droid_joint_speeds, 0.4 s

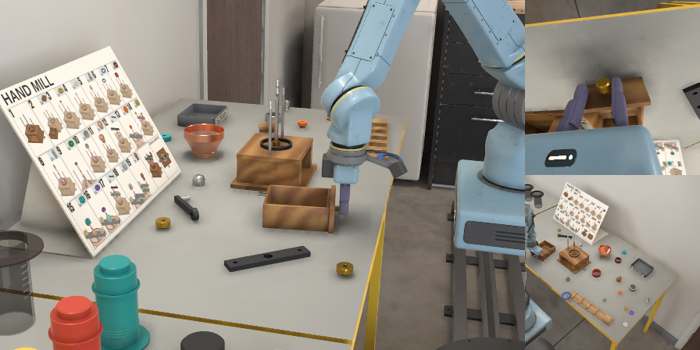R joints -37 35 11 115 -22 36 40, 385 325 796, 0 0 -100, -13 99 0, 36. Torso joints 427. Base. Camera 232 1560 1312, 23 -91 -35, -97 -25 2

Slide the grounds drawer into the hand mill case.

[0.00, 0.03, -0.01, 0.00, 0.00, -0.03, 0.01, 0.99, 0.000, 0.000, 0.000, 0.000]
